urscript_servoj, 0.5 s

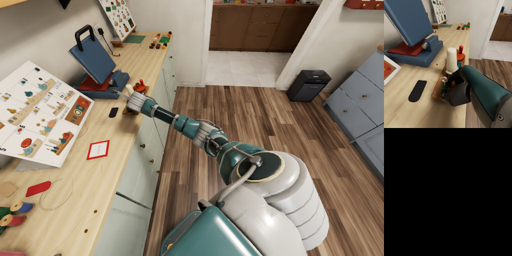R joints 41 23 -34 78 9 -60 91, 745 -152 47, 46 42 -78, 68 -73 2, 3, tips 19 34 124, 19 59 126, 7 45 62, -10 43 56, -22 41 51. Torso joints 681. Base. Camera 110 -52 574, 45 -40 -80, -66 -75 0
servoj([0.7208, 0.4033, -0.5985, 1.3550, 0.1507, -1.0393, 1.5841])
rq_move(247)
set_thumb([0.019, 0.034, 0.124])
set_index([0.019, 0.059, 0.126])
set_middle([0.007, 0.045, 0.062])
set_ring([-0.010, 0.043, 0.056])
set_little([-0.022, 0.041, 0.051])
set_torso([0.681])
set_base([0.000, 0.000, 0.0000])

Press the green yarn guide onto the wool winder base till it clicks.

servoj([0.7167, 0.4037, -0.5981, 1.3555, 0.1476, -1.0357, 1.5862])
rq_move(255)
set_thumb([0.023, 0.065, 0.110])
set_index([0.022, 0.028, 0.110])
set_middle([0.007, 0.044, 0.063])
set_little([-0.021, 0.041, 0.051])
set_base([0.000, 0.000, 0.0003])
